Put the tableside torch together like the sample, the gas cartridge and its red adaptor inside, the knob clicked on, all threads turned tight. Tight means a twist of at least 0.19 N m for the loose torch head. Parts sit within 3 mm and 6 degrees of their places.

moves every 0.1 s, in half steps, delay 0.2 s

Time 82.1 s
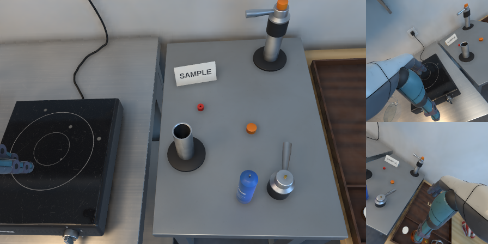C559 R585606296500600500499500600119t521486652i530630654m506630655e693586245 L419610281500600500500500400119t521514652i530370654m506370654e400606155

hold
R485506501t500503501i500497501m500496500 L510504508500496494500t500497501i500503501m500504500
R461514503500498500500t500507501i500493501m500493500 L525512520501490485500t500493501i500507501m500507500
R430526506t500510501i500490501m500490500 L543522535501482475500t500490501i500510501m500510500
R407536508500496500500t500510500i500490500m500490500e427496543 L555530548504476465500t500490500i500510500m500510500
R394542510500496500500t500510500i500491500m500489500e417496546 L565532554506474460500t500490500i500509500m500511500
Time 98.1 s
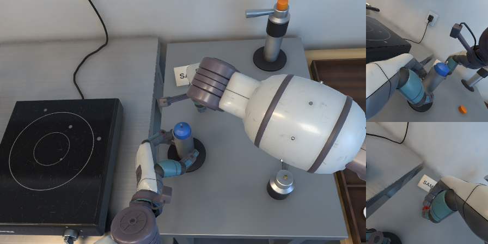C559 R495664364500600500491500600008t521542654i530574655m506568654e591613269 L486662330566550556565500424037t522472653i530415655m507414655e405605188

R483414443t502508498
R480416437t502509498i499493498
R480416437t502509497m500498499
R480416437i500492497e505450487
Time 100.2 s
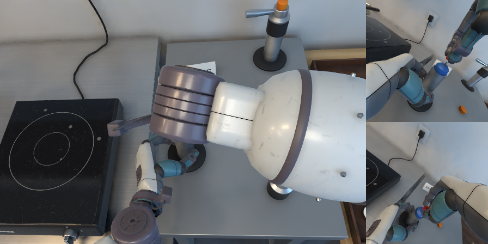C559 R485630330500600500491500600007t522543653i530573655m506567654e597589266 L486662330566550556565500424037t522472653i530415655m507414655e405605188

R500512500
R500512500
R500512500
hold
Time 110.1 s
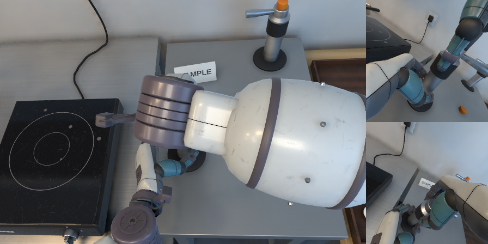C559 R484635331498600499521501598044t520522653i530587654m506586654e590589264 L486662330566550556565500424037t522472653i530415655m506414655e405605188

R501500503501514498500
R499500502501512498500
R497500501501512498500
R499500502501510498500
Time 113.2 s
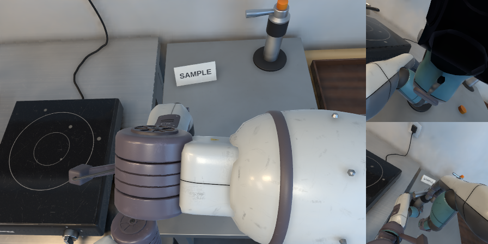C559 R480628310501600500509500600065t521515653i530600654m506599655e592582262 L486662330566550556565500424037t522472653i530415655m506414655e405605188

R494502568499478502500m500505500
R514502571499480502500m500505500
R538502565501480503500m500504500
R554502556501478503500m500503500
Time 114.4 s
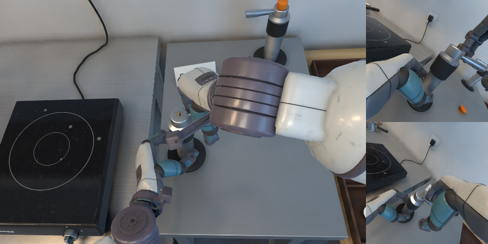C559 R497628326500600501463499593067t521515653i530602654m506603654e618589269 L486662330566550556565500424037t522471653i530415655m506414655e405605188

R473502445498478499500e498498499
R456502458496478499500i500498500
R444500479498478499500
R439502499498478499500
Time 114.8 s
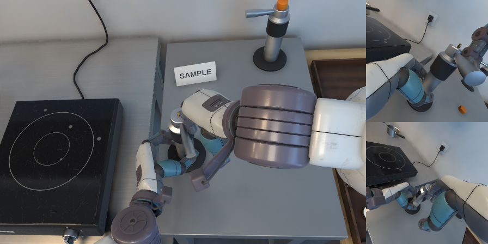C559 R497628314500600501450499586066t521515653i529601654m506601654e624590269 L486662330566550556565500424037t522471653i530415655m506414655e405605188

R442504525498478499500
R450506543498478499500i500501500m500504501e448504496
R468504563499480502500m500505501e464490493
R486500572499480502500m500505501e474504497
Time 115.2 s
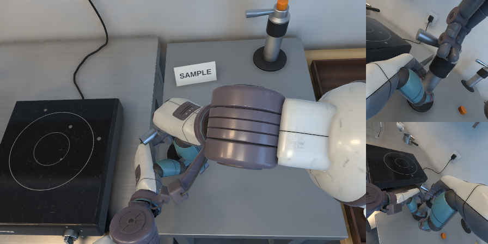C559 R486628312500600500437500578063t521515653i529600654m506597654e614592270 L485661330566550556565500424037t523470653i530414655m506413655e405605188

R508502576499480502500e488524504
R528504574499478502500m499503500e502516505
R547500562502478501500e526500503
R563500544502480501500m499500500e542502507
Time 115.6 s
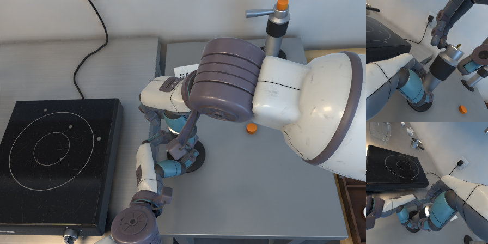C559 R482628325501600499426501567066t521515653i529601654m506602655e607594269 L486662330566550556565500424037t521471653i530415655m506413655e405605188

R571500522501480503500
R573500505499480502500m500498500
R568500484500480500500
R556500465500480500500m500498499
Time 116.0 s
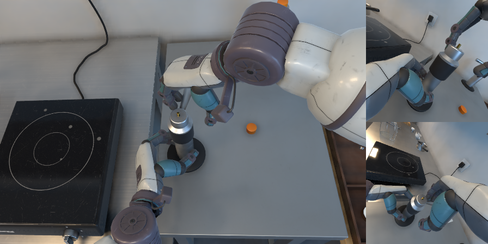C559 R493629335500600500416500555067t521515653i529601654m505604655e615595270 L486662330566550556565500424037t521471653i530415655m506413655e405605188

R536500447498478499500i500498500e555508501
R518500440498478499500i501497500m500499500e536504500
R494500442498478499500e510504502
R473502447498478499500
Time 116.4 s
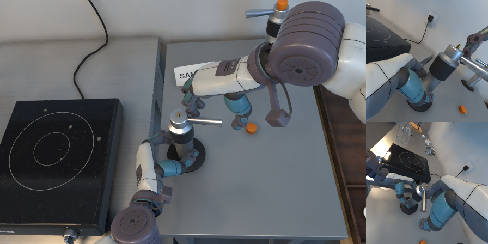C559 R505629329499600501409499542067t521515653i529602654m505601654e629599271 L486662330566550556565500424037t521471653i530415655m506413655e405605188

R454502462498478499500 Lt505471492m500512496
R441504476498478499500
R434504499498478499500i500501500
R435504521499478497500m501505500e410504497
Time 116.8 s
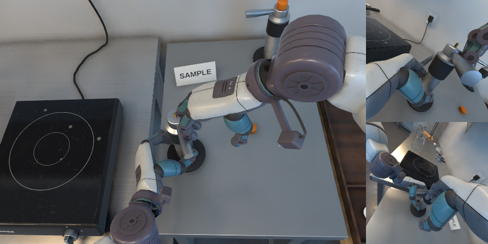C559 R501628318499600501404499528064t521515653i530600654m505598654e629600272 L485661330566550556565500424037t522471653i530415655m506414655e405605188

R442504542499480497500m501505500e404488490
R453502557501480498500m500506501e404476482
R473502567500480500500e413480481 Le500494500
R491500565500482500500e420492479
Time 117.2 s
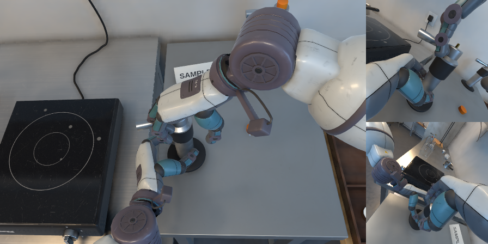C559 R488629321500600500401500512065t521515653i530600654m507600654e612601271 L486662330566550556565500424037t522471653i530415655m506414655e405605188

R506502553502486501500m499500500
R510500538502490501500
R505502508m499499500
R498510482m499498500
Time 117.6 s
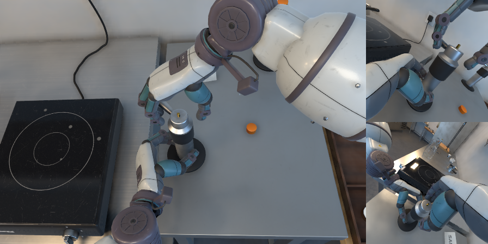C559 R485629333500600499400500499067t521515653i530600654m506603655e595599268 L486662330566550556565501424037t522471653i530415655m506414655e405605188

R492518469m500498500
R493524472
R495530483
R498528493
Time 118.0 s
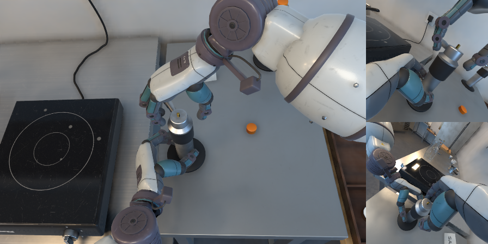C559 R485631332500600500400500497066t521515653i530600654m505602655e597600268 L486662330566550556565501424037t522471653i530415655m506414655e405605188

R500518500
R500506500
hold
hold
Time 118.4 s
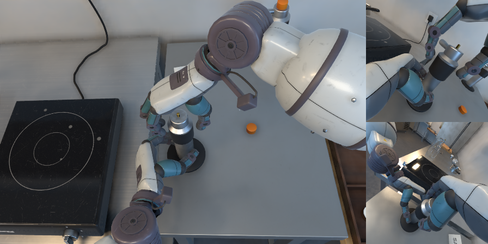C559 R485636330500600500400500497066t521515653i530600654m506601655e600603270 L486662330566550556565501424037t522471653i530415654m506414655e405605188

Rt500502500i500498500m500498500
Rt500505500i500495500m500494500
R500500500500502500500t500509500i500491500m500491500
Rt500511500i500490500m500490500
Rt500511500i500490500m500494500
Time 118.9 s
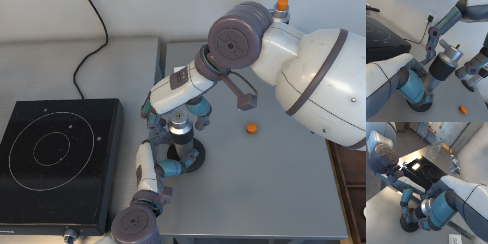C559 R484636330500600500400500497059t521518653i530597654m506597655e600603270 L486662330566550556565501424037t522471653i530415654m506414655e405605188

R500500500500506500500t500498500i500501500m500494500
R497500501500528500500t500504499i499497499m500498499e529476502
R497500501500552500500t501516497i499489498m500495498
R499498502500564500500t503529493i499483496m500493497
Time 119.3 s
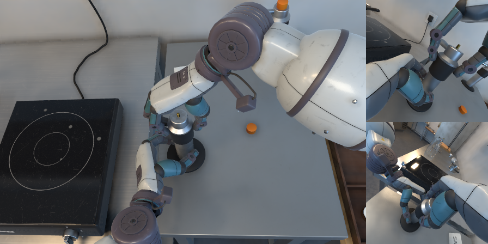C559 R484636330500600500400500500048t521523654i530591655m506590655e600603270 L486662330566550556565501424037t522471653i530415654m506414655e405605188

R499498502502566501500t503531493i500481496m501491498
R499500502502566501500t504531492i500480495m501490497
R497500501502564501500e510462491
R497498501502556501500e500480494
